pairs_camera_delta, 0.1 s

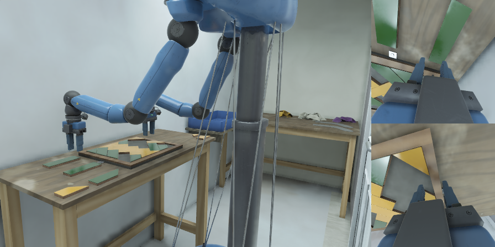R -215 54 1555, -2 98 18, 56 -14 82, 47. L -504 111 1217, -2 98 18, -93 -9 37, 42. Base. Camera 388, 2 -98 -18

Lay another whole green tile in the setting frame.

R: position x=+37 y=-4 z=+26 rotation rx=+0.2 ry=-11.6 rz=-2.2 | L: position x=-12 y=+2 z=-14 rotation rx=-0.1 ry=+2.2 rz=+0.4 grip=+18 | base forward=+0 left=+0 turn_left=+0.0
